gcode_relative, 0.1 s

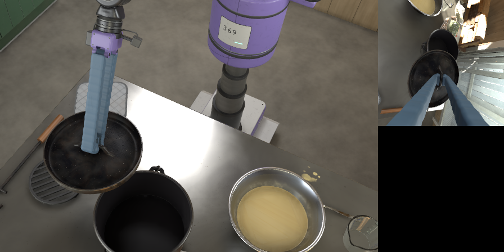R 881 -118 291, 55 11 -83, 82 13 56, 9. Camera 1403 372 1343, -54 -22 -81, -45 89 6

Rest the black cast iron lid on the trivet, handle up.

G91 G1 X-6.3 Y-22.2 Z-1.1 A-0.1 B0.1 C-1.1 S0.0
